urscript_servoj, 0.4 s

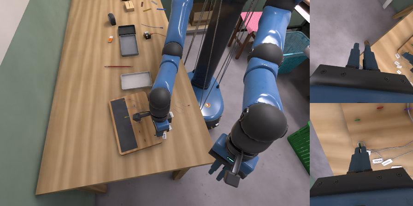R joints -16 59 50 3 -100 -119, 726 -14 55, 13 9 -99, -68 -71 -16, 3. L joints 0 84 28 0 -96 165, 816 216 233, 29 0 -96, -24 -97 -7, 14. Torso joints 475. Camera 976 100 739, -47 -25 -85, -48 88 0
servoj([-0.2862, 1.0306, 0.8796, 0.0528, -1.7536, -2.0769]) # right
rq_move(248) # right
servoj([0.0019, 1.4733, 0.4868, 0.0038, -1.6701, 2.8857]) # left
rq_move(216) # left
set_torso([0.475])

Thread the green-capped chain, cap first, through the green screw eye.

servoj([-0.2702, 1.0489, 0.8031, 0.0549, -1.6970, -2.0957]) # right
rq_move(254) # right
servoj([0.0016, 1.4781, 0.4728, 0.0035, -1.6634, 2.8860]) # left
